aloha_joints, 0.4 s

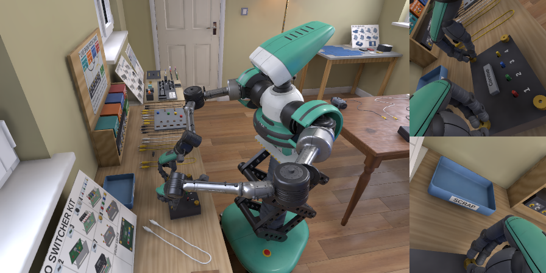R joints 90 24 -91 97 44 -96 106, 553 -48 77, 1 1 -100, 84 -54 0, 3, tips 15 37 124, 24 56 126, 6 55 124, -10 40 66, -21 39 59. L joints 96 40 -95 76 120 -59 -62, 576 117 77, 1 1 -100, -5 100 1, 5, tips 15 -37 124, 24 -57 126, 6 -56 125, -10 -40 66, -21 -39 60. Torso joints 190. Base. Camera 713 768 805, -31 -78 -54, -93 37 1
[1.668, 0.701, -1.659, 1.323, 2.097, -1.037, -1.091, 0.05, 0.015, -0.037, 0.124, 0.024, -0.057, 0.126, 0.006, -0.056, 0.125, -0.010, -0.040, 0.066, -0.021, -0.039, 0.060, 1.571, 0.421, -1.583, 1.700, 0.763, -1.673, 1.848, 0.03, 0.015, 0.037, 0.124, 0.024, 0.056, 0.126, 0.006, 0.055, 0.124, -0.010, 0.040, 0.066, -0.021, 0.039, 0.059, 0.190, 0.000, 0.000, 0.000]

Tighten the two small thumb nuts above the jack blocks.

[1.653, 0.500, -1.606, 0.996, 2.187, -1.420, -1.600, 0.09, 0.015, -0.037, 0.124, 0.024, -0.056, 0.125, 0.006, -0.067, 0.131, -0.010, -0.040, 0.067, -0.021, -0.039, 0.060, 1.636, 0.246, -1.632, 1.470, 0.959, -1.874, 2.234, 0.09, 0.015, 0.037, 0.125, 0.024, 0.057, 0.125, 0.007, 0.065, 0.129, -0.010, 0.041, 0.066, -0.021, 0.039, 0.059, 0.189, 0.000, 0.000, 0.000]
